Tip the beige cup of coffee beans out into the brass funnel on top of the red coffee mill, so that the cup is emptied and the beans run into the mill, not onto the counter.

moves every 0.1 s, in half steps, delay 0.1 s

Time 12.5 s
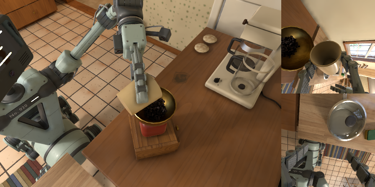C553 R409609254500600500437500422116e333582272 L500586308513547413507412454063e464604427

L559492531519500468500
L571488538520500470500
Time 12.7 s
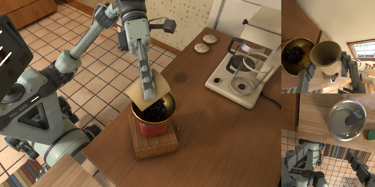C553 R409609254500600500437500422116e333582272 L507585311519551416496415447063e464602425

L580486543520500470500
L586488547519500468500
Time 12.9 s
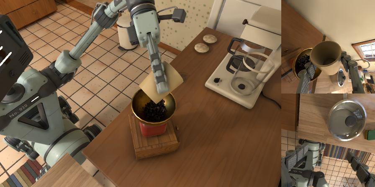C553 R409609254500600500437500422116e333582272 L516583316525555420486421441063e464601422

L592490548519500468500
L595492550520500470500e509498467
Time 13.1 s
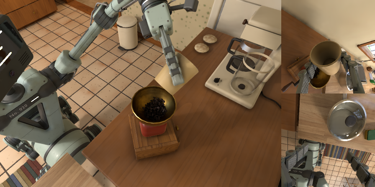C553 R409609254500600500437500422116e333582272 L526582322531558425477428435063e464600419

L595496550518498472500
L597504550516498473500
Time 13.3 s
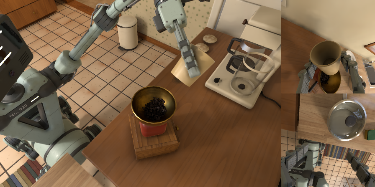C553 R409609254500600500437500422116e333582272 L536582327537560429470435430063e465600415

L595512550516500473500
L590530547518500474500
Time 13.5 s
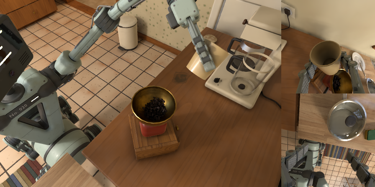C553 R409609254500600500437500422116e333582272 L547583333543560432463443426063e466601412

L586548541516500475500
L571568532516500475500
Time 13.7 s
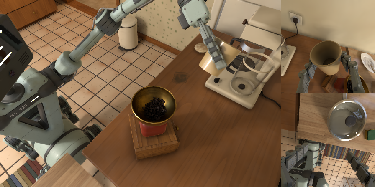C553 R409609254500600500437500422116e333582272 L556588338548560436458452423063e468603412

L556586525516500475500
L540596517516500475500e516548567
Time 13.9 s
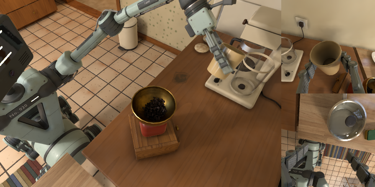C553 R409609254500600500437500422116e333582272 L563597341554559440454462420063e470607418

L527602510516500475500
L521604506518502474500
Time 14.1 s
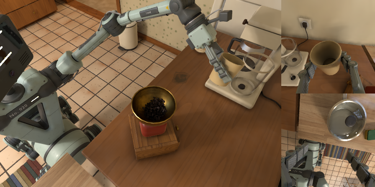C553 R409609254500600500437500422116e333582272 L566609342560557444451472418063e471612425

L514604503518502474500
L512602501520502474500
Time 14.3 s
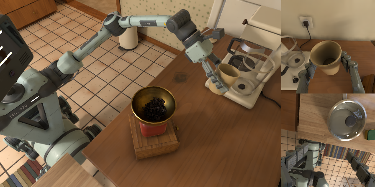C553 R409609254500600500437500422116e333582272 L568621342566555448448483416063e471616431

L508602501520502474500e505536534
L506602499513502483500e506540530
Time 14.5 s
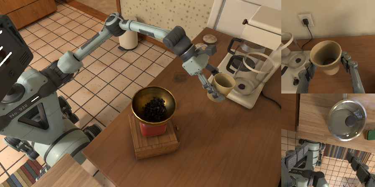C553 R409609254500600500437500422116e333582272 L569632342571551452446496416063e472620435

L504598500505502492500
L502582500
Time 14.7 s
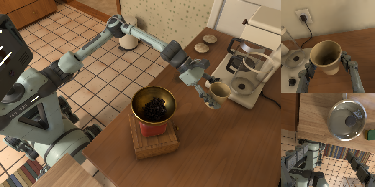C553 R409609254500600500437500422116e333582272 L570643342572550452445499416063e472624437

L500560500
L498538500
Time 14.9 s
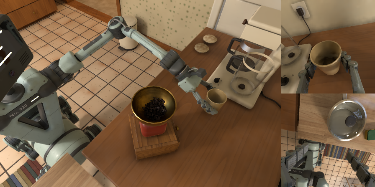C553 R409609254500600500437500422116e333582272 L570650342573550452445500416063e473626438

L500524500
L500512500
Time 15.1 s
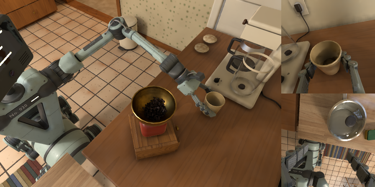C553 R409609254500600500437500422116e333582272 L570653342572550452445500416063e473627438

hold
hold
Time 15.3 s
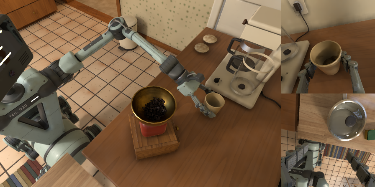C553 R409609254500600500437500422116e333582272 L570653342572550452445500417063e473627438

L500502502500500500519
hold
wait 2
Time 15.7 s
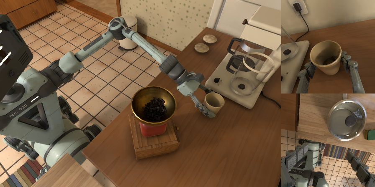C553 R409609254500600500437500422116e333582272 L570654342572550452445500416064e473627439

hold
hold
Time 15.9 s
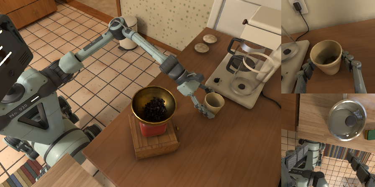C553 R409609254500600500437500422116e333582272 L570654343572550452445500416083e473627439

L496498500500500500533
L483494509
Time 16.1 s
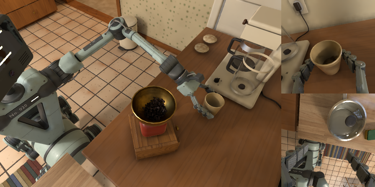C553 R409609254500600500437500422116e333582272 L569654343572550452445500416088e473627439

L468488523
L449480534
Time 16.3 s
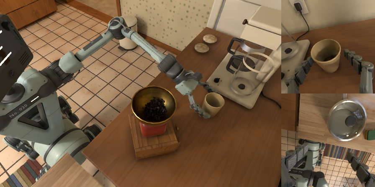C553 R409609254500600500437500422116e333582272 L566652345573550452445500416111e471628443

L437472541e475534556
L435462544e476540552
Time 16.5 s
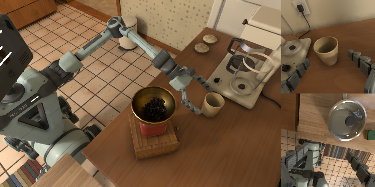C553 R409609254500600500437500422116e333582272 L559649349573549452445500416116e468632449

L437456541
L443452535
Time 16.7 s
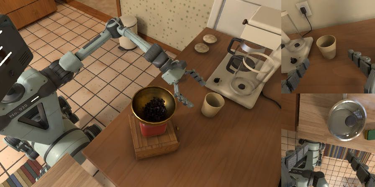C553 R409609254500600500437500422116e333582272 L552644354573549452445500416116e465636454

L452454530
L468464521
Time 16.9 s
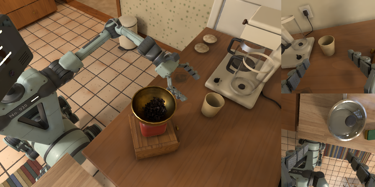C553 R409609254500600500437500422116e333582272 L546639358573549452445500416116e464638457

L479476514
L491486507
